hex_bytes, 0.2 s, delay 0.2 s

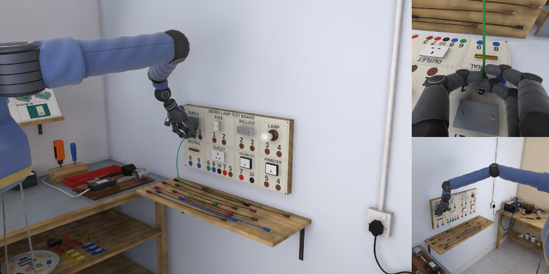R -81 488 2029, 46 84 30, -68 12 72, 0, tips 0 -8 157, 15 17 162, -15 0 157. Base. Camera 1577, 0 24 97, 100 1 0

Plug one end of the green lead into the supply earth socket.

7F180080F800800800FFF8008197EB8007E77E98007E17EB800800800
